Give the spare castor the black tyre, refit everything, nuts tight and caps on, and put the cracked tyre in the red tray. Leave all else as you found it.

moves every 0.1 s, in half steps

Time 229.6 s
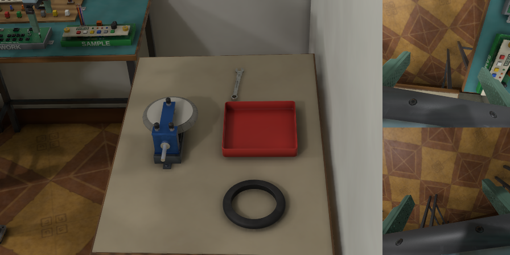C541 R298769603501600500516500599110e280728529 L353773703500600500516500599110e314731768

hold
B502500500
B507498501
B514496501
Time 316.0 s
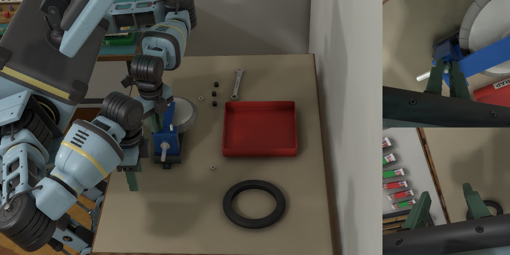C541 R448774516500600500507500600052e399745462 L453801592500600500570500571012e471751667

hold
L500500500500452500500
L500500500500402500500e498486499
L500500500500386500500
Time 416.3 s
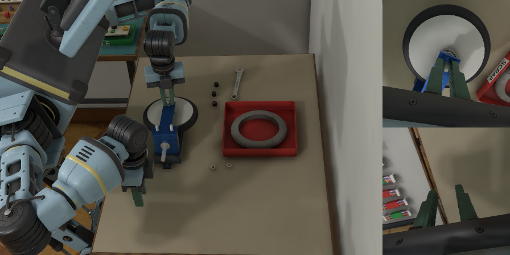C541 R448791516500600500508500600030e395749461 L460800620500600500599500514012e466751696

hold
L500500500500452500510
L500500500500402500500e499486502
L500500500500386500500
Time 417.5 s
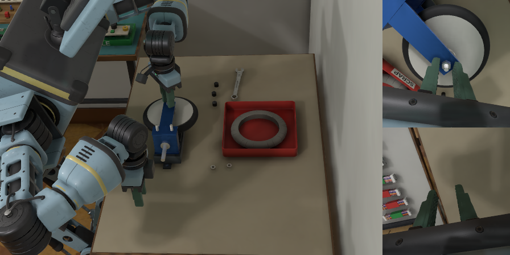C541 R448791516500600500508500600030e396749461 L460800620500600500437500578022e465745696

L500500500500386500500e498490499
L500500500500386500500
L500500500500384500500e497484497
L500500500500384500500
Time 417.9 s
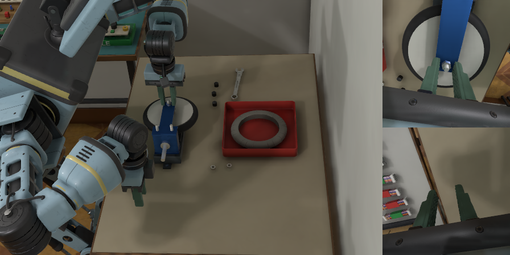C541 R448791516500600500508500600030e396749461 L460800620500600501400500502022e465742696

L500500500500386500500
L500500500500384500500e497484500
L500500500500384500500
L500500500500386500500
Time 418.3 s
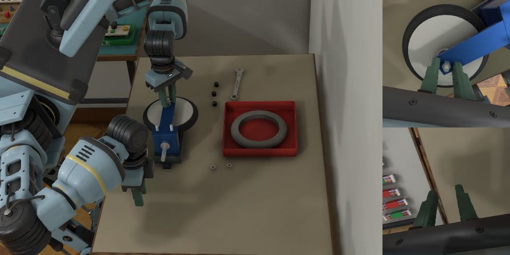C541 R448791516500600500508500600030e395749461 L460800620500600500434500425022e464739696

L500500500500386500500e496482499
L502500501500386500500
L500500500500384500500
L500500500500386500500e495480496
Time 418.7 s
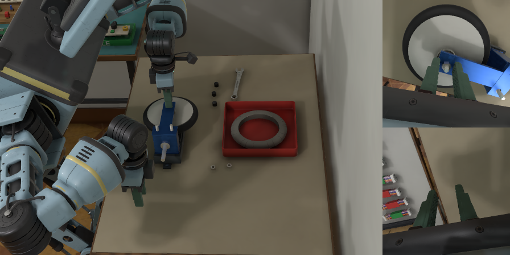C541 R448791516500600500508500600030e395749461 L460800620500600500516500401022e464736696

L500500500500402500478
L500500500500482500500
L500500500500568500500
L500500500500608500500
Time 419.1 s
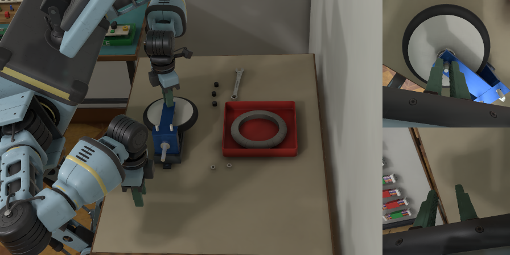C541 R448791516500600500508500600030e396749461 L460800620500600500531500405012e463735696

L500500500500616500500e503512500
L500500500500614500500
L500500500500616500500
L499500502500616500500
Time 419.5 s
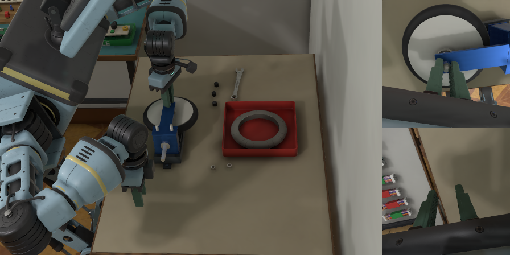C541 R448791516500600500508500600030e396749461 L460800620500600500446500416012e464739696

L499500502500614500500e502510504
L499500502500614500500
L500500503500616500500
L502500501500616500500e502510501
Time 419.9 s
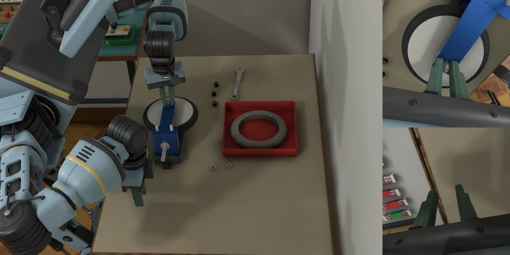C541 R448791516500600500508500600030e395749461 L460800620500600500401500487012e465742696

L502500501500614500500
L502500501500616500500
L502500501500614500500
L502500501500614500500e501508498
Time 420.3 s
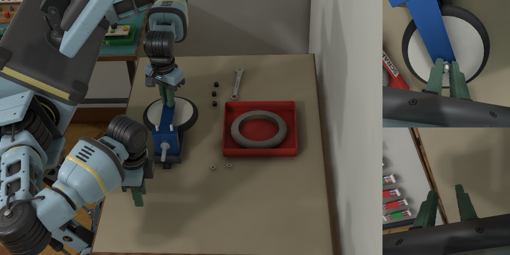C541 R448791516500600500508500600030e396749461 L459800620500600500426500567012e465745696

L502500501500616500500
L502500501500616500500
L502500501500616500500e500506503
L503500500500614500500
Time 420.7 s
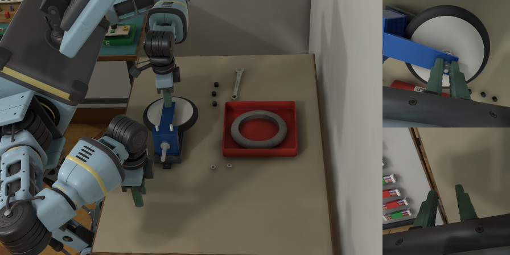C541 R448791516500600500508500600030e395749461 L459800620500600500504500600012e466747696

L503500500500614500500
L503500500500614500500
L503500500500616500500e501508498
L501498498500614500500
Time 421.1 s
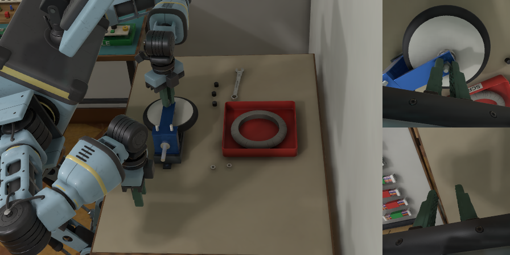C541 R448791516500600500508500600030e395749461 L459801620500600501579500561012e466749696

L501498498500608500500
L501498498500566500500
hold
L501498498498504499500
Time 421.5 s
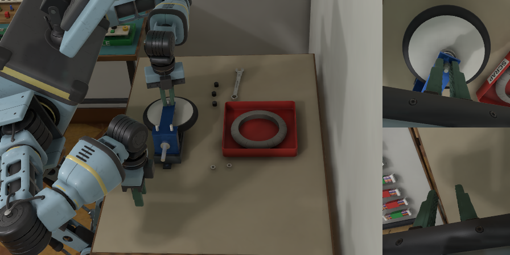C541 R448791516500600500508500600030e396749461 L460801620500600501599500515012e466751696

hold
hold
L501498498500450500510e499488504
L501498498500402500500
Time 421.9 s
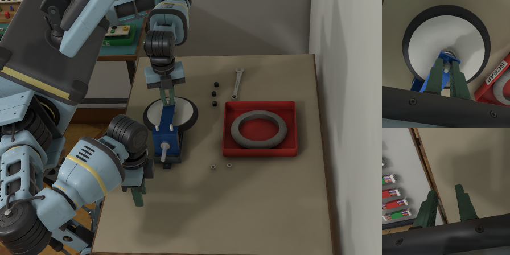C541 R448791516500600500508500600030e395749461 L460800620500600501596500528019e466750696

L500500500500386500500
L500502500500386500500e499488502
L500500500500384500500
L500500500500386500500
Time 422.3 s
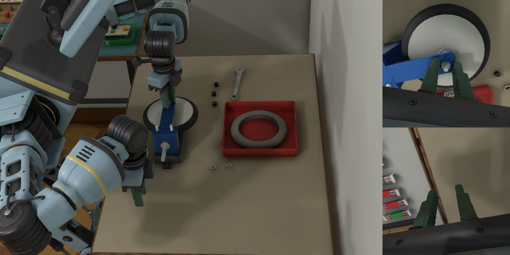C541 R448791516500600500508500600030e396749461 L460800620500600501540499592022e466748696

L499500502500386500500
L499500502500384500500e497484503
L500500500500386500500
L500500500500386500500
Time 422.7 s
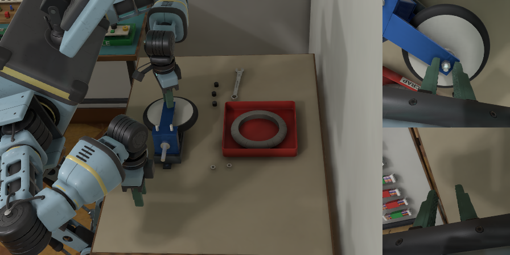C541 R448791516500600500508500600030e395749461 L460800620500600501455499590022e465745696

L500500500500386500500e500488500
L500500500500386500500
L500500500500386500500
L500500500500386500500e497486500
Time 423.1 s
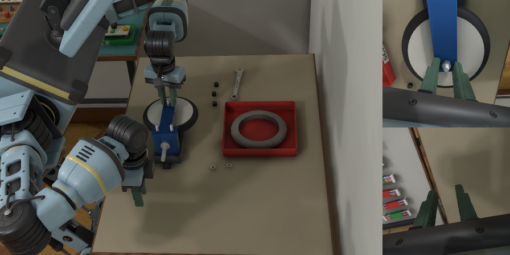C541 R448791516500600500508500600030e395749461 L460800620500600500403500524022e465744697

L500500500500384500500
L500500500500384500500
L500498500500384500500e497484497
L500500500500384500500
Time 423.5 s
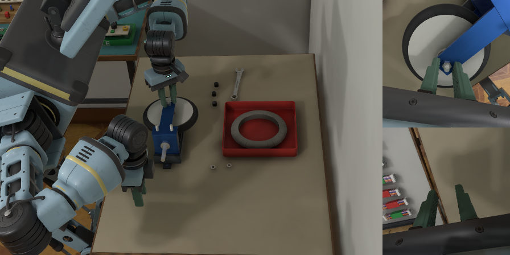C541 R448791516500600500508500600030e396749461 L460800620500600500420500441022e464740697

L500500500500386500500
L500500500500386500500e496480499
L500500500500384500500
L500500500502386501500
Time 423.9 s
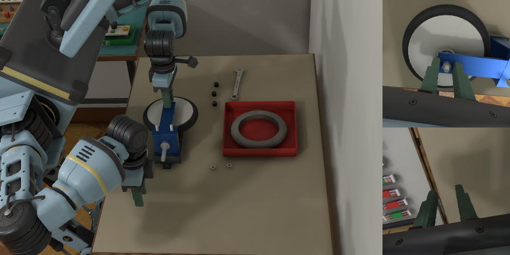C541 R448791516500600500508500600030e396749461 L460800620500600500494500400022e464737696

L500500500502386501500
L500500500500400500478e496482499
L500500500500478500500
L500500500500562500500
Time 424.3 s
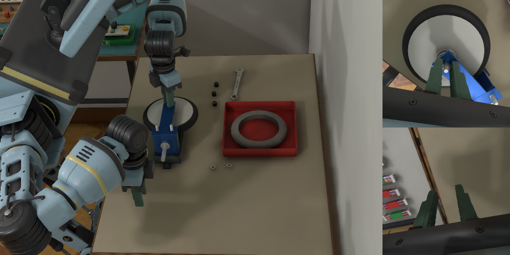C541 R448791516500600500508500600030e395749461 L460800620500600500549500413012e463734696

L500500500500600500500
L500500500500606500500e503512500
L499500502500606500500
L499500502500606500500
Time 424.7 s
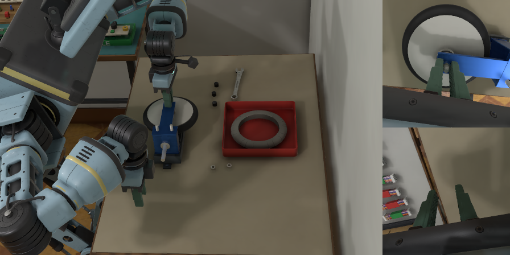C541 R448791516500600500508500600030e396750461 L460800620500600500473500404012e464738696

L499500502500606500500
L499500502500606500500e502508501
L500500503500606500500
L500500503500606500500
